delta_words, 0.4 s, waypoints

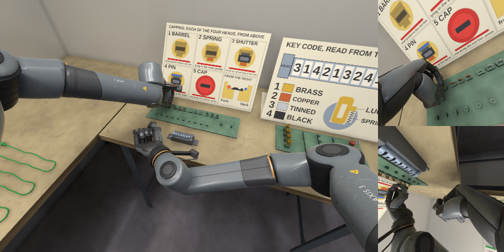R -142 404 415, -29 -46 84, -59 78 22, 0, tips 38 63 102, 25 42 64, 6 40 65, -13 37 59. L -88 481 593, 0 100 0, -14 0 -99, 0, tips 17 -38 107, 24 -50 109, 6 -44 72, -13 -40 64. Base. Head 6 46. Camera 1322, 0 72 69, 100 0 0

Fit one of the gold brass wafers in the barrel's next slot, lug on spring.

R right 0t499501499i500500499m500499501r500500500 L right 3 up 31 near 13 cw 6t500497500i500503498m500500495r500500495 B500500500
